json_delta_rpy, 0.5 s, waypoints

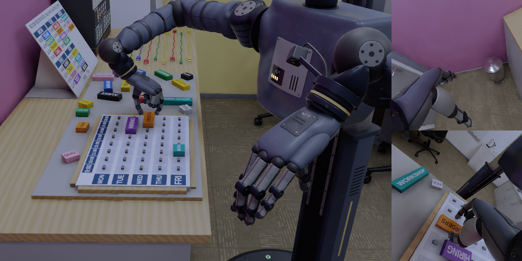R 310 -394 65, 0 0 -100, -88 47 0, 21, tips 15 23 124, 15 72 125, 7 45 64, -10 42 57, -22 41 52. L 440 360 276, 0 0 -100, -100 0 0, 96, tips 15 12 123, 21 -106 124, 4 -106 125, -13 -107 122, -28 -104 102. Base. Camera 790 743 638, -44 -77 -46, -88 48 3

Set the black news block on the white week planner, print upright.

{"right": {"position": {"x": -129.3, "y": -139.6, "z": 11.1}, "rotation": {"roll": 0.0, "pitch": -0.2, "yaw": 19.0}, "grip": 0.22, "thumb": {"thumb_x": 0.0, "thumb_y": -1.6, "thumb_z": 0.0}, "index": {"index_x": 0.0, "index_y": 0.3, "index_z": -0.1}, "middle": {"middle_x": 0.0, "middle_y": -0.7, "middle_z": 10.5}, "ring": {"ring_x": 0.1, "ring_y": -1.8, "ring_z": 8.2}, "little": {"little_x": 0.5, "little_y": -1.9, "little_z": 7.1}}, "left": {"position": {"x": 0.0, "y": -0.1, "z": 0.0}}, "base": {"forward": 0.1, "left": 0.0, "turn_left": 0.0}}
